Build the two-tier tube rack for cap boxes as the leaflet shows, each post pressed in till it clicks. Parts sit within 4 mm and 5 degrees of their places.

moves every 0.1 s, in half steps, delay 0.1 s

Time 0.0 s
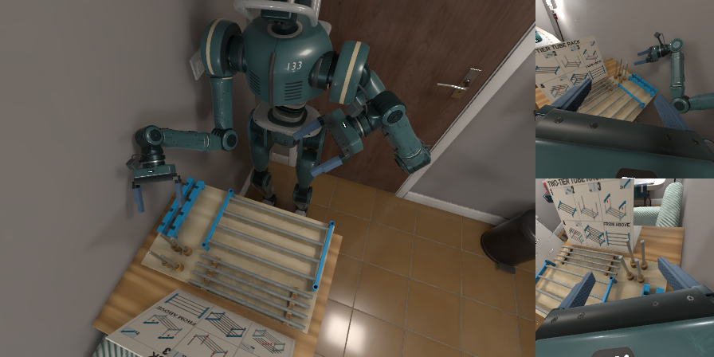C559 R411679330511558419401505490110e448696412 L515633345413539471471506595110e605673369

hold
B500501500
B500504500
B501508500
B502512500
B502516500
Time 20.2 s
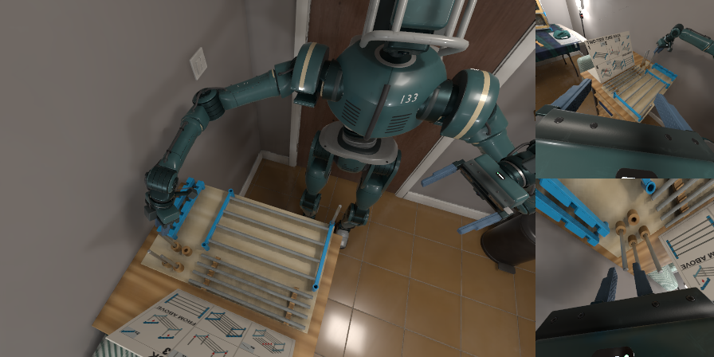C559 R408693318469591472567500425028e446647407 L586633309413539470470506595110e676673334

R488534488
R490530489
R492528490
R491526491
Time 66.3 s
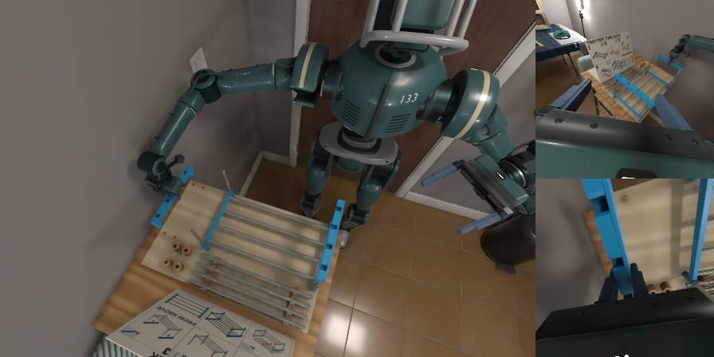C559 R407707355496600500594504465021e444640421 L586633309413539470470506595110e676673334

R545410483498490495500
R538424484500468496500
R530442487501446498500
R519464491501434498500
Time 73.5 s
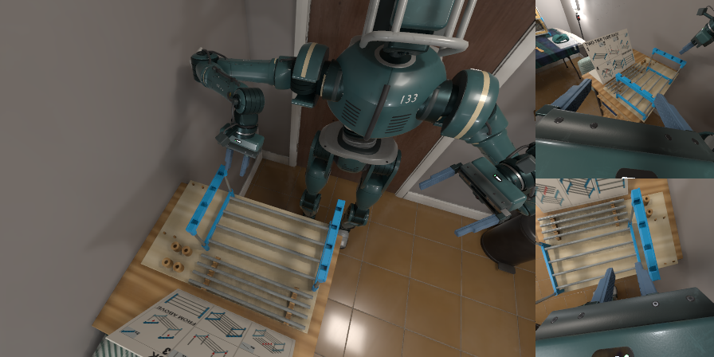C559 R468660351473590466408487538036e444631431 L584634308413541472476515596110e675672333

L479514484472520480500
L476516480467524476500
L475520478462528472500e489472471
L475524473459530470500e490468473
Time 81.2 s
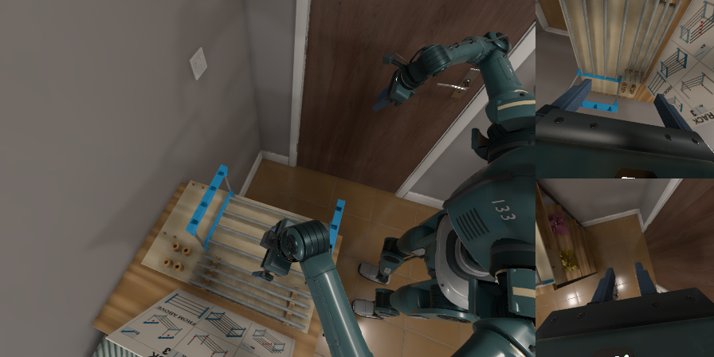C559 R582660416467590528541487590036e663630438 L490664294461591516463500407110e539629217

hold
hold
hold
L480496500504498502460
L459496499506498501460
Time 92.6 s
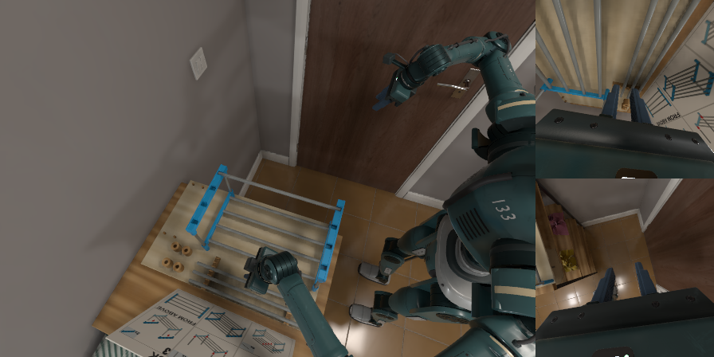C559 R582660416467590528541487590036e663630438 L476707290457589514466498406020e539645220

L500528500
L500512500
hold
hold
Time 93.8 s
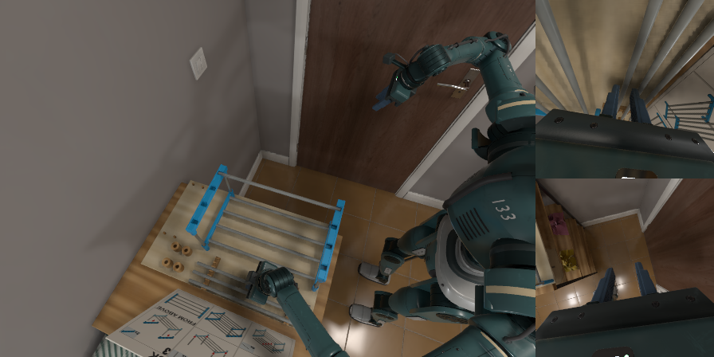C559 R582660416467590528541487590036e663630438 L474727286456589514466498406020e540653222

L499524497
L500514500
L502508501
L500502500
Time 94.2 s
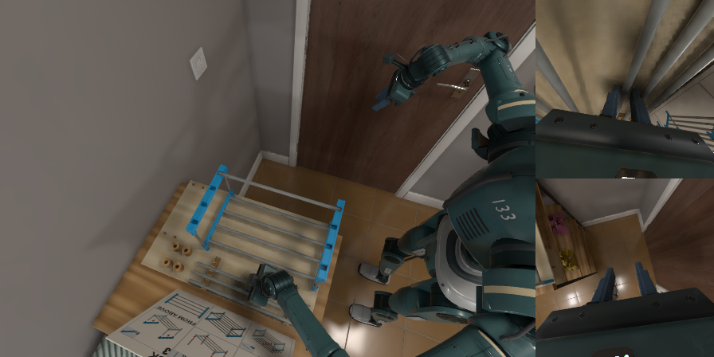C559 R582660416467590528541487590036e663630438 L474733286456589514466499406020e540655223

hold
L500498500500500500480
L500500500
hold
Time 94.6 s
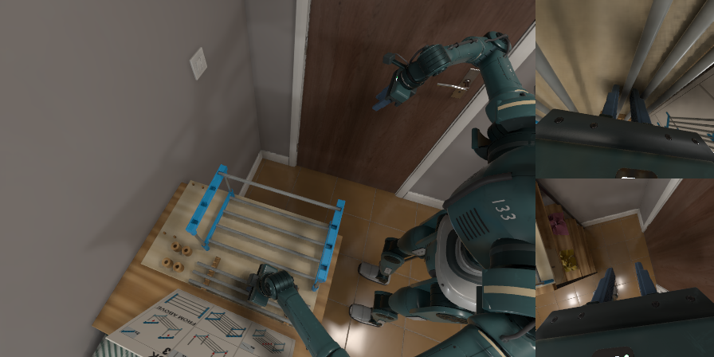C559 R582660416467590528541487590036e663630438 L474733286456589514466499406017e540655223

hold
L500496500
L500480500
L500460500
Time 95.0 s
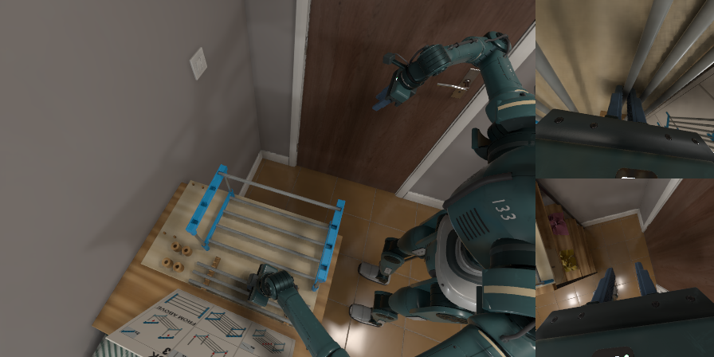C559 R582660416467590528541487590036e663630438 L474732286456589514466499406010e540654222

L500438500
L500420500
L499406502
L500398500
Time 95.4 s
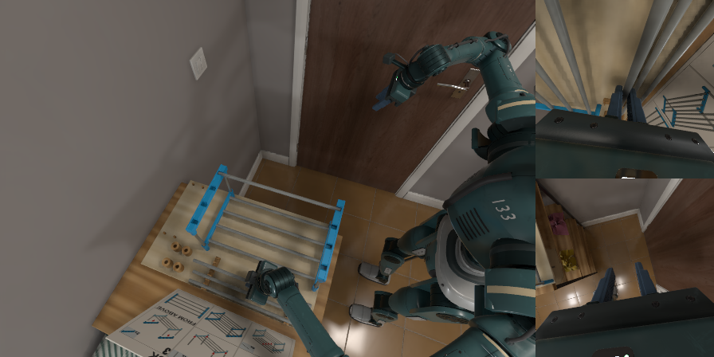C559 R582660416467590528541487590036e663630438 L474720286456589515466499406010e541650219

L500394500
L500392500
L499394502503500499500e500456491
L500394504
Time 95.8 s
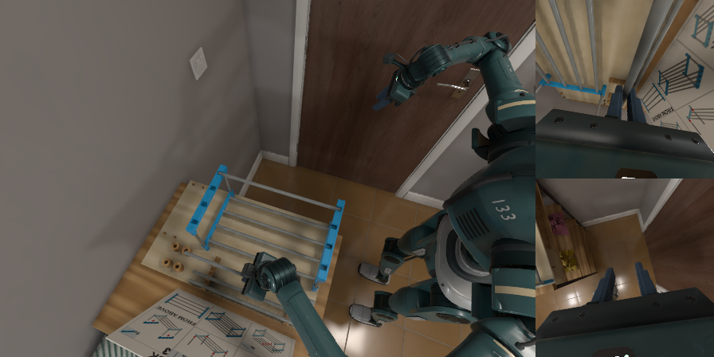C559 R582660416467590528541487590036e663630438 L474697286456589515466499406010e541641216

L506400516501500498500
L513412534501500498500
L524444564
L532478588499500497500
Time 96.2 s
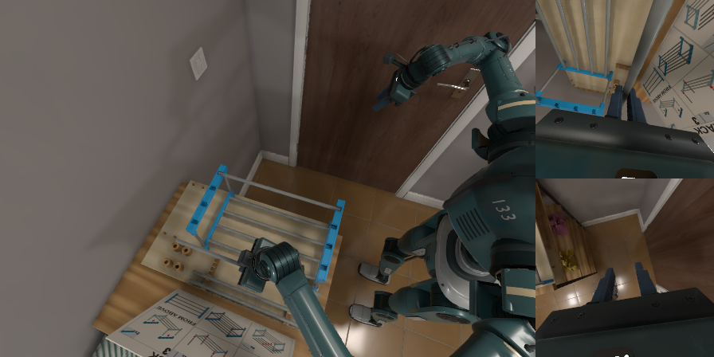C559 R582660416467590528541487590036e663630438 L476675289457589516466501406010e539633218

L536496600499500497500
L537504601499500497500
L537506601
L536506598501500498500
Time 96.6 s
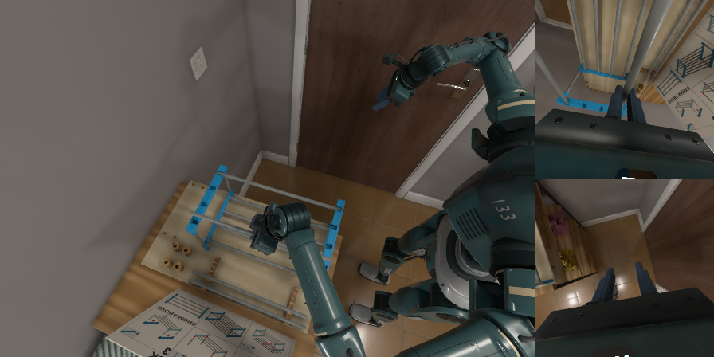C559 R582660416467590528541487590036e663630438 L484672310459590515466501406010e533632232

L534506593
L531506582499502497500
L520514553
L508520521
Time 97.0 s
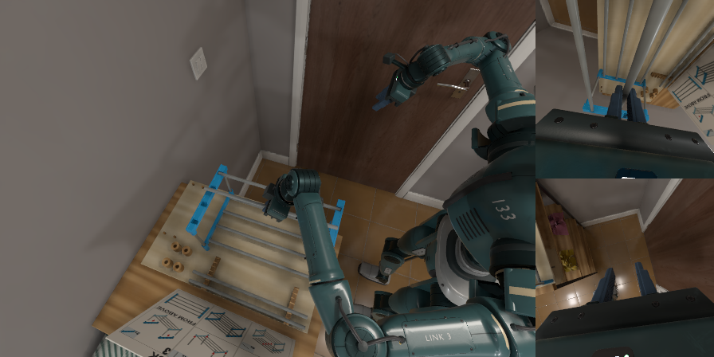C559 R582660416467590528541487590036e663630438 L491674330461591515466501406010e530632250

L503514503
L500506500
hold
L500500500
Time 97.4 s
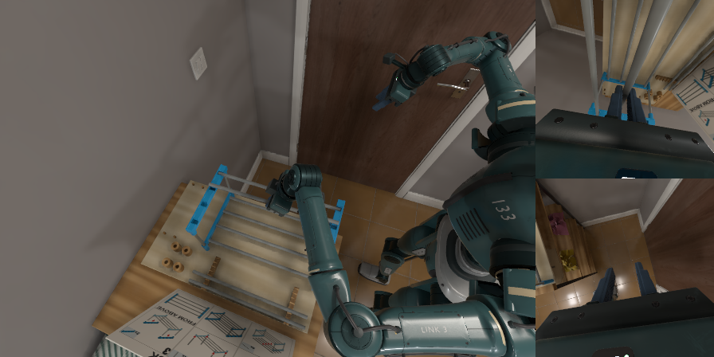C559 R582660416467590528541487591036e663630438 L492677333461591515465501406010e529633252

L501500498
L503508497500498500500
L505518498
L504522500
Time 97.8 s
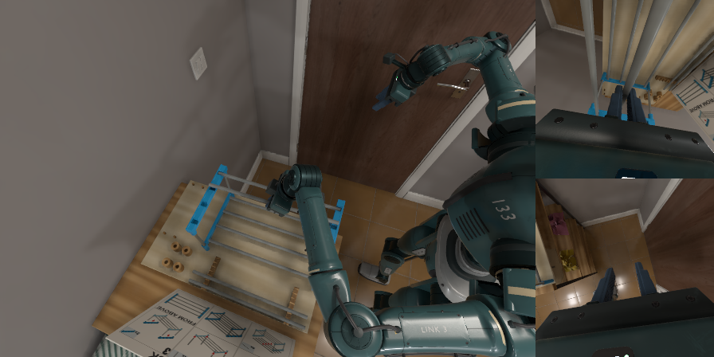C559 R582660416467590528541487590036e663630438 L493677333461591515466501406010e529633252

L500518500
L497514501501500498500
L495512502
L495510502500500500500
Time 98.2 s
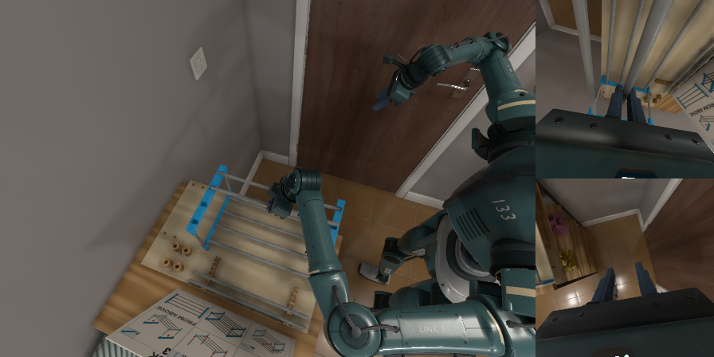C559 R582660416467590528541487590036e663630438 L493681333461591515466501406010e530635252

L495508502501500503500
L497510501500500504500
L500512500500500504500
L503510499501500503500
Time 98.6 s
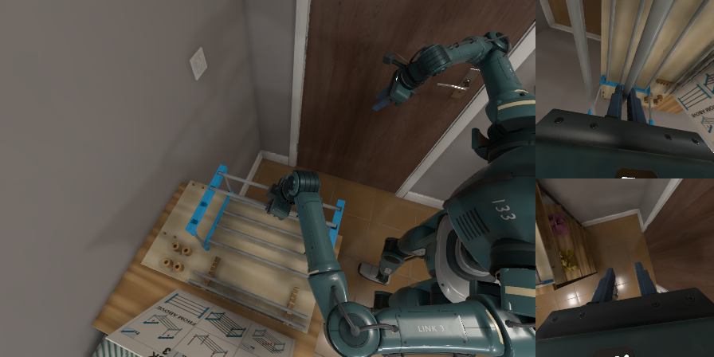C559 R582660416467590528541487590036e663630438 L492684333460590515466501406010e530636252

L503510499
hold
hold
L500504500500500500513
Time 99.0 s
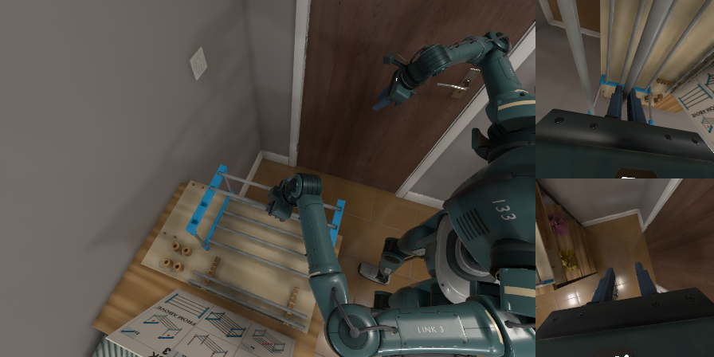C559 R582660416467590528541487590036e663630438 L492685333458589516466501406010e530637251

hold
hold
L500500500
L502496501
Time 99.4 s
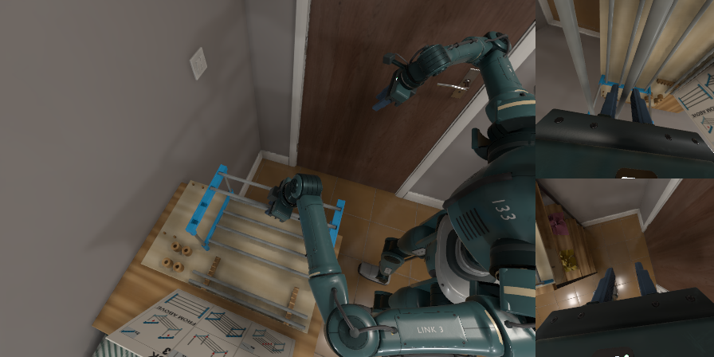C559 R582660416467590528541487590036e663630438 L492686333458589516466501406023e530638251

L500480500
L500460500
L498438495
L493428486500500500497
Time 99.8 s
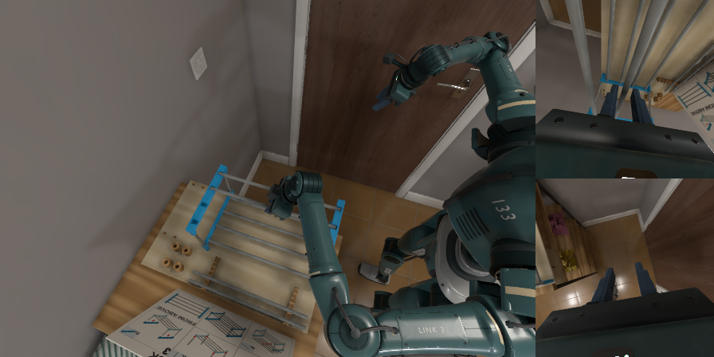C559 R582660416467590528541487590036e663630438 L492681333458589516466501406023e530635251

L483448455497500501500
L471478423495500502500
L465494405495500502500
L465498403495500502500
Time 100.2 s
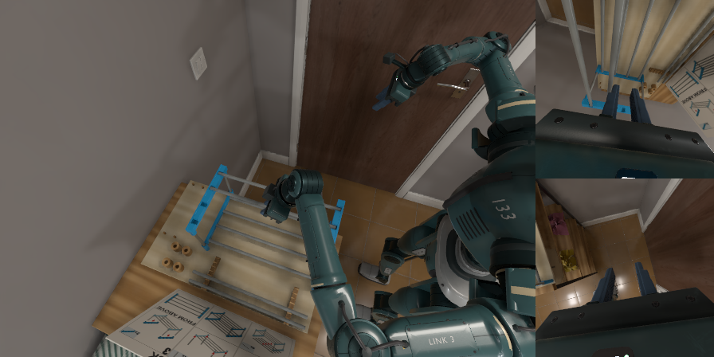C559 R582660417467590528541487591036e663630438 L489670324457589514466499406020e530630243

L464500402495500502500
L463502404495500502500
L464506402495500502500
L466514405493500501500
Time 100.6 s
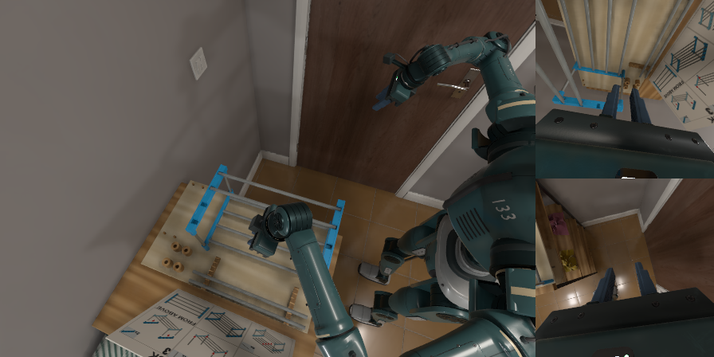C559 R582660416467590528541487591036e663630438 L481670302455589511466495406020e534631228

L470540420
L476568438497500503500
L486588463
L495598487
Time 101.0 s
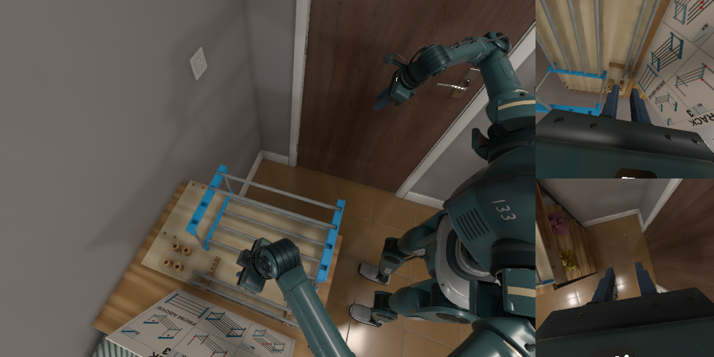C559 R582660416467590528541487591036e663630438 L474679284454589508466491406020e540634217

L499600497
L502594501e498526510
L502576501
L500560500
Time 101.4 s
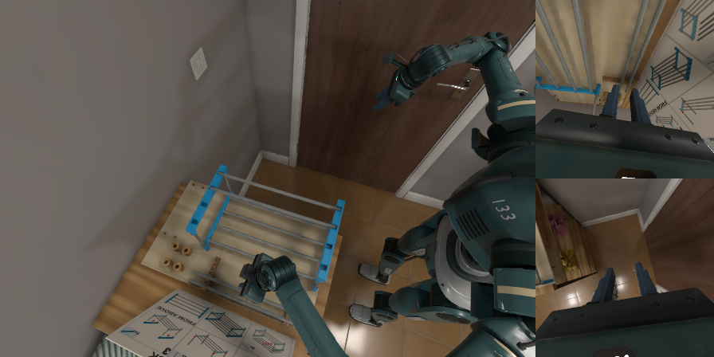C559 R582660416467590528541487590036e663630438 L473703282454588508466490406020e540642217

L500546500500500500500
L500534500
L500518500
L500504500
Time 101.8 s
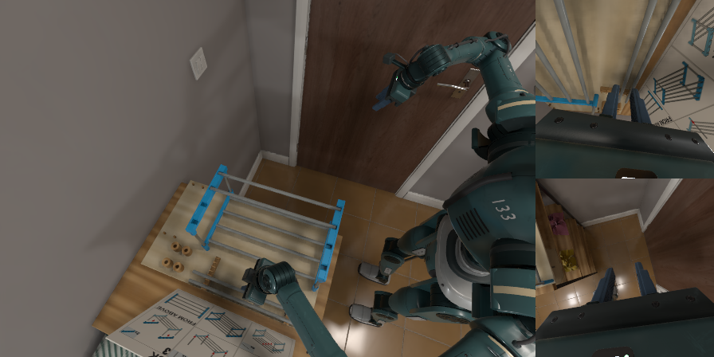C559 R582660416467590528541487590036e663630438 L473711283454588508466490406020e540645219

hold
hold
L496522494
L494544489
L495556487
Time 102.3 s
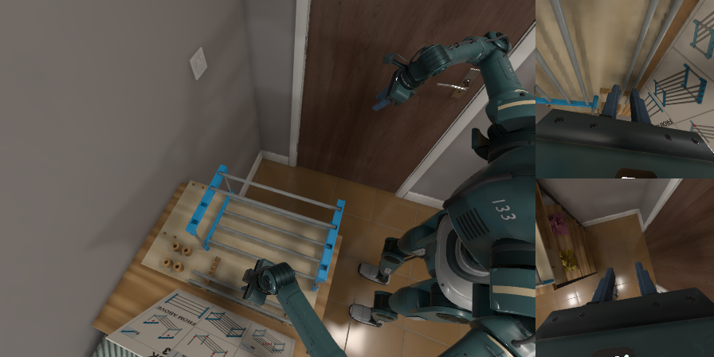C559 R582660416467590528541487590036e663630438 L473715282454588507466490406020e540647219

L493556486
L496548489
L498538495
L498534495
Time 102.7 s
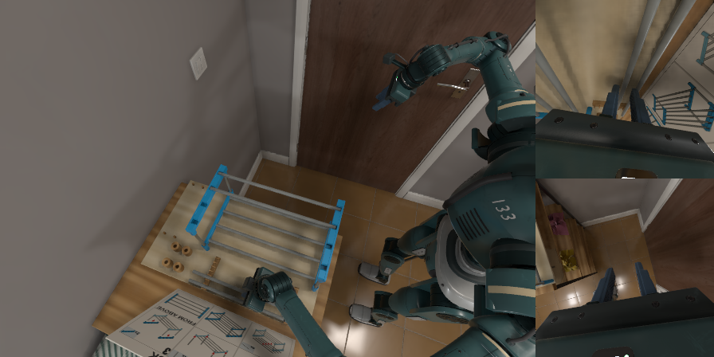C559 R582660416467590528541487590036e663630438 L472727279454589508466490406020e540651221

L498534495
L498524499
L500514500
L501506498
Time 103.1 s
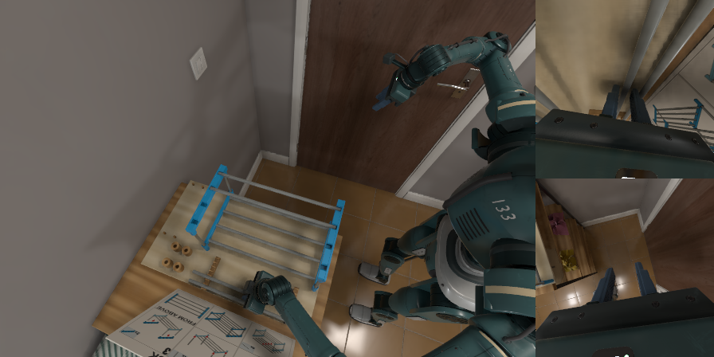C559 R582660416467590528541487590036e663630438 L471732278454588507466490406020e540653222

L501502498
hold
L500500500500500500480
hold
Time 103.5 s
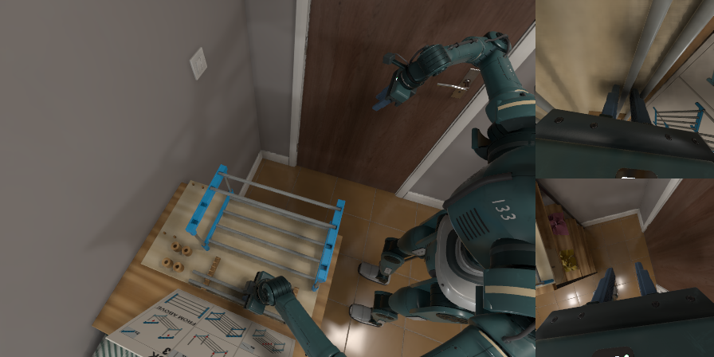C559 R582660416467590528541487590036e663630438 L471733278454588508466490406020e540654222

hold
hold
L500496500
L500480500
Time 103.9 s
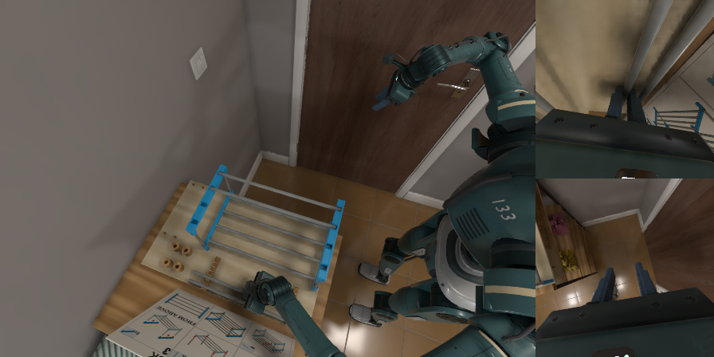C559 R582660416467590528541487590036e663630438 L471733278454588508466490406010e540654222

L500458500
L500434500
L499414502
L499400502501500498500
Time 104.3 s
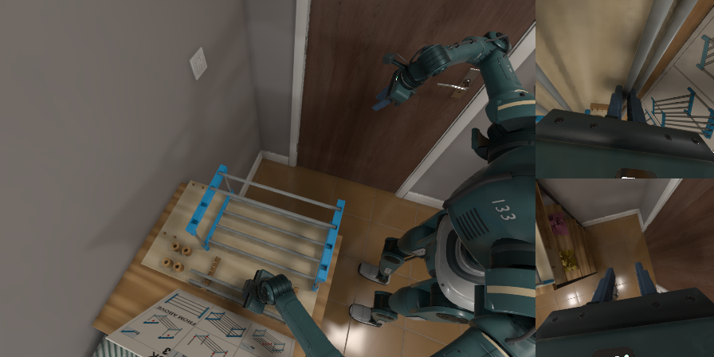C559 R582660416467590528541487590036e663630438 L471722278454588508466490406010e541648218

L502394501
L502390501505500498500
L499390502508500497500
L499390502508500497500
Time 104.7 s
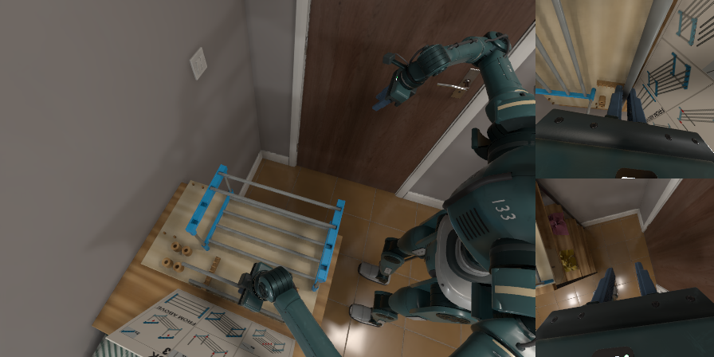C559 R582660416467590528541487590036e663630438 L472698279455589510466494406010e542639214

L501392507508500497500
L510402527506500496500
L519420550504500495500e485468524
L529456577
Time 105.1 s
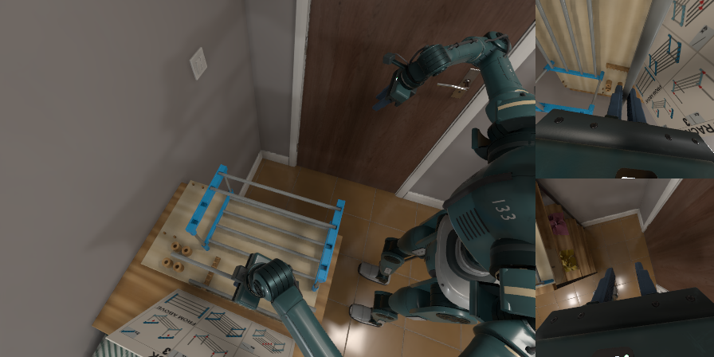C559 R582660416467590528541487590036e663630438 L473676283457589515466500406010e540632215

L536488594502500496500
L538502603
L538506603499500497500
L537508596499500497500
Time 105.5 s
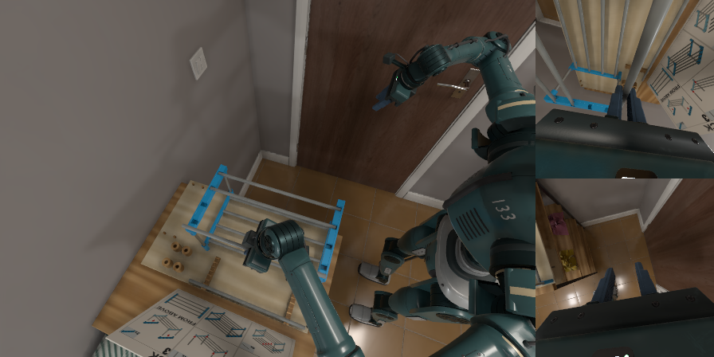C559 R582660416467590528541487590036e663630438 L480672301459590516466501406010e536631225

L533508586499500497500
L522516554
L510522522
L502516505
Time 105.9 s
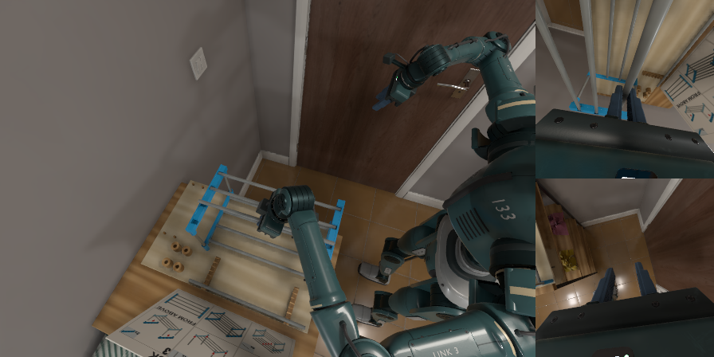C559 R582660417467590528541487590036e663630438 L487675318461591515466501406010e531632239

hold
L500500500
hold
L500502500
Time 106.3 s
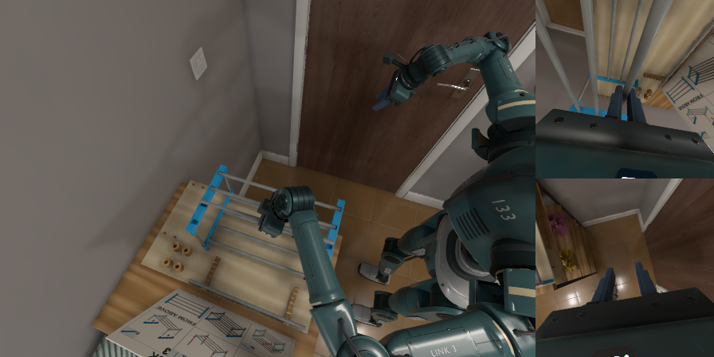C559 R582660417467590528541487590036e663630438 L487677319461591515466501406010e531633240

L503508499
L505518498
L503520499
L500518500
